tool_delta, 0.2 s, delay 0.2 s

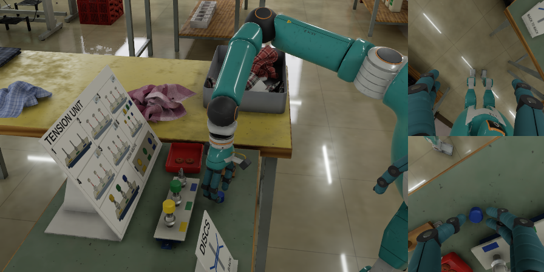R 44 703 877, 0 100 0, -56 0 -83, 35, tips 0 -26 145, 12 26 147, -12 25 147. L 350 450 517, 0 100 0, -63 0 77, 126, tips 0 75 145, 12 -74 147, -12 -74 147. Camera 734, 0 52 85, 100 0 0

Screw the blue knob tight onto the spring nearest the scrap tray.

R500500512500500500499t500499501i500499500m500499500 L500500500
